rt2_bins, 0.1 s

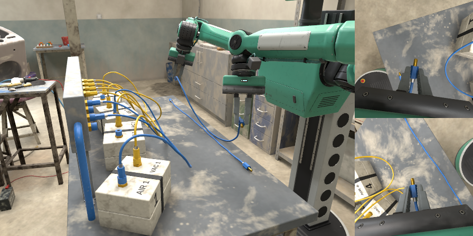R 484 -297 1004, 16 -24 -96, -88 40 -25, 15. L 490 244 993, 16 30 -94, 88 -48 0, 15. Base. Camera 892 829 1270, -32 -88 -36, -94 35 -1

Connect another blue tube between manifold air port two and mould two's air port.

0 139 142 134 138 122 122 254 139 123 135 128 128 118 254 128 128 128
